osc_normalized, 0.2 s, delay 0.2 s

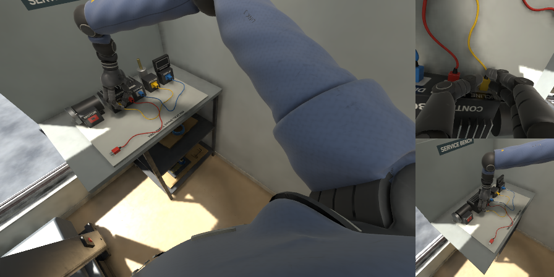R 870 128 65, -10 17 -98, -63 75 20, 7, tips 0 -15 175, 15 11 176, -15 19 179. Base. Camera 126 -32 598, 57 -23 -79, -38 -92 0

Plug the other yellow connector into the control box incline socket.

[0.003, 0.001, -0.002, 0.000, 0.000, 0.000, 0.55, 0.000, -0.052, 0.016, 0.000, 0.049, 0.011, 0.000, 0.033, 0.006, 0.000, 0.000, 0.000]
